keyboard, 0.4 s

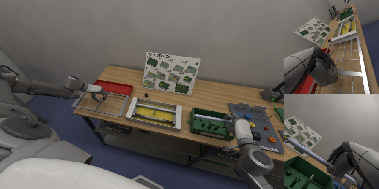R 467 589 318, 16 74 65, 17 -67 72, 11, tips 16 37 134, 26 64 135, 7 64 135, -11 46 61. L -303 689 551, 6 100 1, -93 6 -37, 26, tips 15 -27 134, 26 -69 136, 7 -68 135, -11 -46 60. Base. Head 24 49. Camera 760, 0 75 66, 100 0 0

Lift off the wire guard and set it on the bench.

R> x11 thumb 0 1 -1 L> f20 x15
